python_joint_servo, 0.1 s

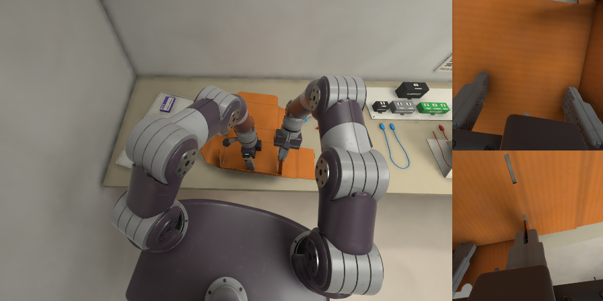R joints -9 57 15 80 3 47 4, 433 -122 61, -33 -1 -94, 4 -100 0, 3. L joints -21 38 60 57 36 24 -102, 434 -12 18, 0 -26 -97, -100 0 0, 93. Torso joints 750. Base. Camera 5 14 827, 47 10 -88, 22 -98 0
right.servo_j([-0.154, 0.990, 0.270, 1.394, 0.051, 0.825, 0.073])
right.gripper.move(0.003)
left.servo_j([-0.366, 0.663, 1.040, 0.989, 0.624, 0.427, -1.774])
left.gripper.move(0.093)
torso.move(0.750)
base.move(0.000, 0.000, 0.000)

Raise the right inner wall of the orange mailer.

right.servo_j([-0.158, 0.997, 0.270, 1.385, 0.043, 0.820, 0.060])
right.gripper.move(0.005)
left.servo_j([-0.365, 0.678, 1.040, 0.981, 0.627, 0.428, -1.774])
left.gripper.move(0.094)
torso.move(0.748)
